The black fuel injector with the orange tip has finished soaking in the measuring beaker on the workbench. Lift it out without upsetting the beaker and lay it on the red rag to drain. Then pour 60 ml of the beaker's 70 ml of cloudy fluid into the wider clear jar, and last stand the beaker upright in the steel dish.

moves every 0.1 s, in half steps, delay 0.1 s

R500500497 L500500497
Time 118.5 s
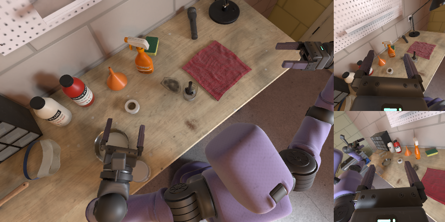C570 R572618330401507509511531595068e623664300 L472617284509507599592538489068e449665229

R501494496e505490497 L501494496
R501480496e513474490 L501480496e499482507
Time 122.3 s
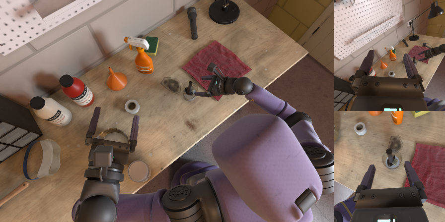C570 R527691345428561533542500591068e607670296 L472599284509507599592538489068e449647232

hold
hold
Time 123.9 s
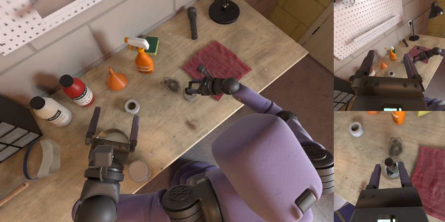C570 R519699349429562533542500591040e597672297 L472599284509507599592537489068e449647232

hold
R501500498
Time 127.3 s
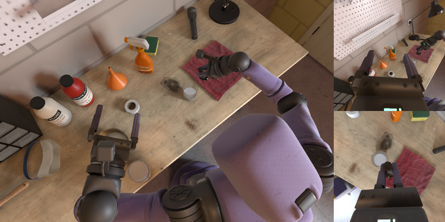C570 R528679354446579528516477596014e598656308 L472601286510509599592537487068e449648232

R536512513511482470500 L509556553488504499500
R535516514511482470500 L510566561488506499500
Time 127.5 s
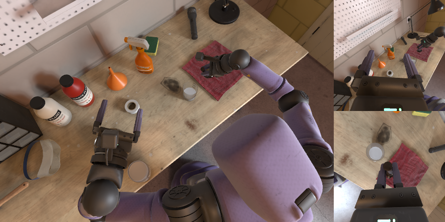C570 R532680356453584528505471595014e598654309 L473607291512513598592536484068e450651233

R535518514513480470500 L511572567486508499500
R536520513513480470500 L511574567484508498500
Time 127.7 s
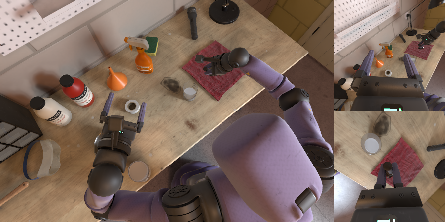C570 R535682358461588529494467594014e598653310 L474614299515517597592535480068e452656234

R536522513512482471500 L511574567484506498500
R536526513512480471500 L511574567486508499500
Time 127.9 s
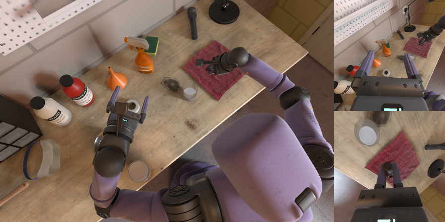C570 R539685360469590531483463591014e598652310 L475623307518523596591532475068e454659235

R536528513513480470500 L512574565486508499500
R535530514513482470500 L515576565484506498500
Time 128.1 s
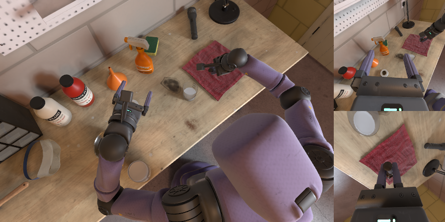C570 R543688361477592533472461588014e598651311 L476631315521528594591530471068e455661236

R535532514511482470500 L519580560484508498500
R536534513511480470500 L526582554483508499500
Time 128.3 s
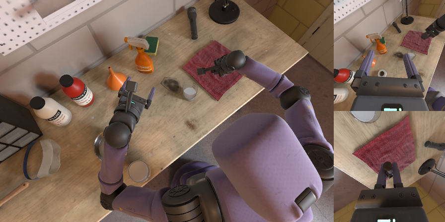C570 R547692363485592536461461584014e598651311 L477640322524534591590527466068e456662239

R536536513513480470500 L533584546481508498500
R535538514513480470500 L538586540481510498500
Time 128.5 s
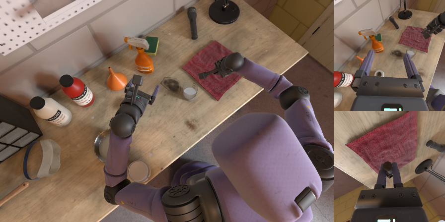C570 R550696365493592539450463578014e597651311 L480649329527540588589524462068e458665243

R535540514512480471500 L544588532481510498500
R535538514512482471500 L550588524480508497500e537528531
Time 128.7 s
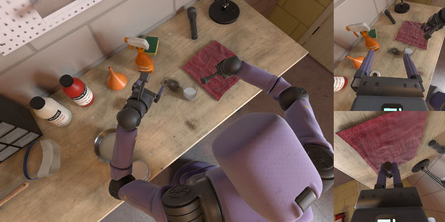C570 R554701367500590543440466572014e597652310 L484659333531545584588521457068e461667246

R533536513513482470500 L556586516480508497500
R531536512512482471500 L559586508481510498500
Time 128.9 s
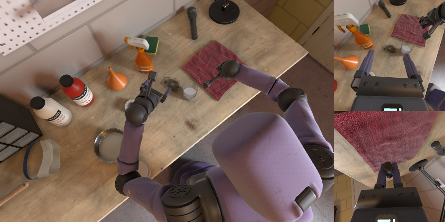C570 R558705369507588548431470566014e597653310 L490669336534551579587516452068e465670248

R528538509510484477500 L560586504481510498500
R521538506506488482500 L560584501481510498500
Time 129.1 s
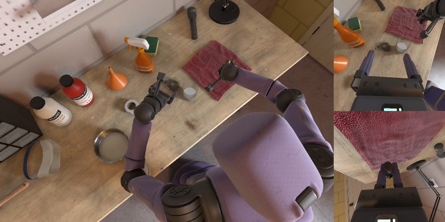C570 R561710371513584552424474560014e596655309 L497679337538556574585512448068e468673250

R512536501504492488500 L560580501481510498500
R506532499505496494500 L556578503481508498500
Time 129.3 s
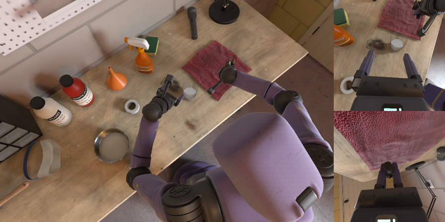C570 R563714372516583554420478556014e594656309 L504689337541561568583507444068e472676252

R501526498 L548566507486506499500
R502520497 L537550511491504498500
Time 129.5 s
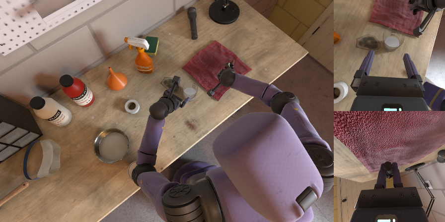C570 R563718372516581556419479555014e593658308 L510697338543565562581502441068e476678254

R501508496 L524532511496502499500
R501500496500500500500 L512516507
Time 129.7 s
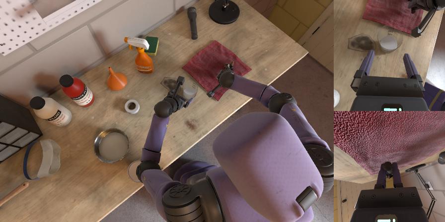C570 R563720373516581556419479555014e591659308 L513703340544567560580500440068e479679256

L505504504
hold
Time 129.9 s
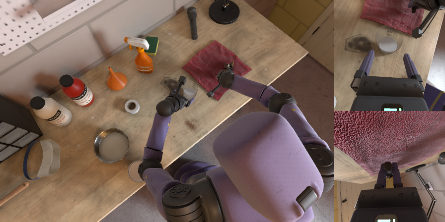C570 R563721373516581556419479555014e591659308 L515704341544567559580500440068e481679258

L500500497
hold
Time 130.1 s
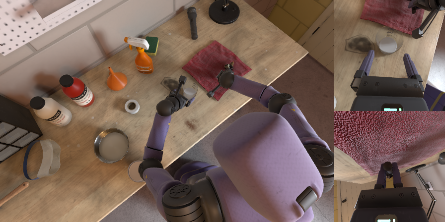C570 R563721372516581556419479555014e591659308 L515704341544567560580500440068e481679258

hold
hold
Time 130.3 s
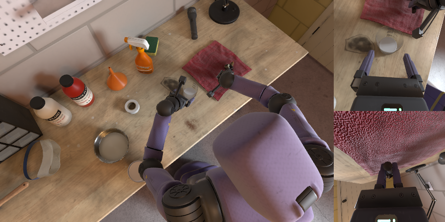C570 R563721372516581556419479555014e591659308 L515704341544567560580500440068e481679258

hold
R499496494
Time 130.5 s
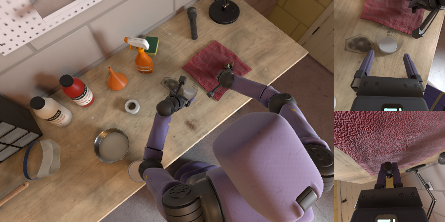C570 R563721372516581556419479555014e591659308 L515704341544567560580500440068e481679258

L499496494
R499496494
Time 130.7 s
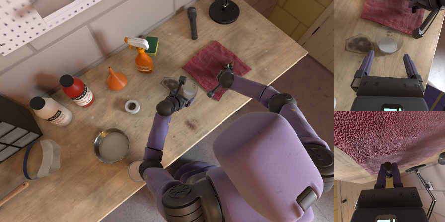C570 R563720372516581556419479555014e591659308 L515704341544567560580500440068e481679258

hold
hold
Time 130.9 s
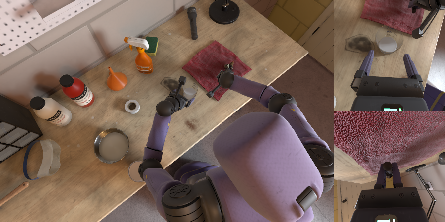C570 R563720372516581556419479555014e591659308 L514704341544567560580500440068e481679258

hold
R501498496500500500516 L503504502
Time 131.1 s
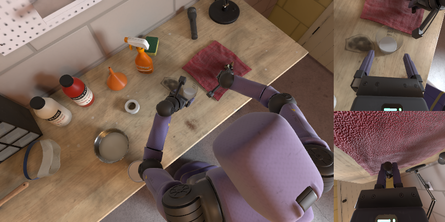C570 R563720372516581556419479555014e591659308 L514704341544567560580500440068e481679258

L508512509
L512520514
